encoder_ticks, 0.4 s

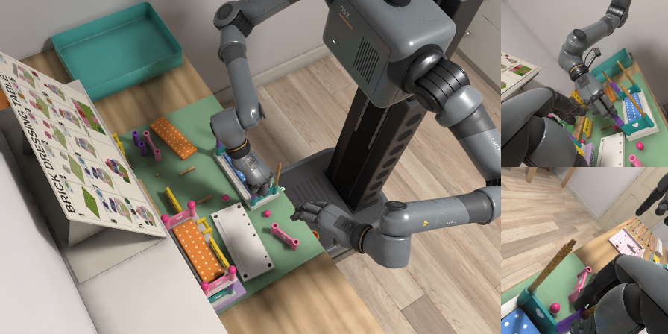R joints 47 28 -60 102 76 -65 -40, 446 95 136, 3 2 -100, -31 95 1, 9, tips 17 33 123, 25 58 124, 6 58 124, -14 43 56. L joints -26 60 26 126 115 -69 -58, 396 308 247, 13 -32 -94, -36 87 -35, 96, tips 17 13 122, 29 -106 123, 6 -107 125, -18 -107 121. Torso joints 709. Base. Camera 860 647 1415, -29 -41 -86, -87 49 6
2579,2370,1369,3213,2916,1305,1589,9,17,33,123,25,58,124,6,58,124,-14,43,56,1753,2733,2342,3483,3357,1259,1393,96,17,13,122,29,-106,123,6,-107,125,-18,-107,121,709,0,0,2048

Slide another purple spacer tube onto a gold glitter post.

2576,2369,1366,3210,2912,1309,1587,0,18,43,120,25,53,123,6,53,122,-13,42,57,1754,2733,2341,3482,3357,1259,1393,96,17,13,122,29,-106,123,6,-107,125,-18,-107,121,709,0,0,2048
